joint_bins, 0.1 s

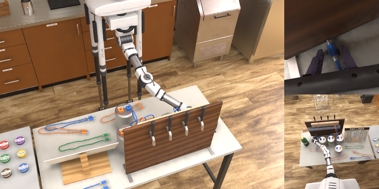R joints 1 71 -94 41 -143 55 76, 999 204 757, 65 -16 -74, -23 -97 0, 39. Torso joints 675. Base. Camera 2010 -556 2450, -66 26 -71, 36 93 1

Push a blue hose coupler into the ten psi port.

128 128 128 128 128 128 128 1 128 128 128 128
